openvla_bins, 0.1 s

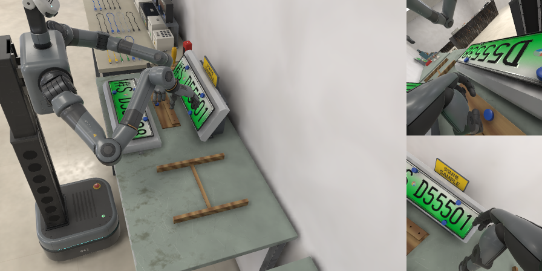R -91 -137 1502, -12 66 75, 92 -21 33, 80, tips 17 -2 124, 28 95 125, 6 95 125, -17 95 121. L -245 -189 1851, -10 74 66, 6 -66 75, 15, tips 17 -24 108, 26 -69 109, 6 -44 75, -13 -40 67. Base. Camera 1209, 9 -72 -69

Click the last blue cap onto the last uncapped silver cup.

128 128 128 128 128 128 212 128 128 128 128 128 128 128 128 128 128 128 128 128 130 130 127 128 128 42 128 128 128 128 128 128 128 128 128 128 128 128 128 128 128
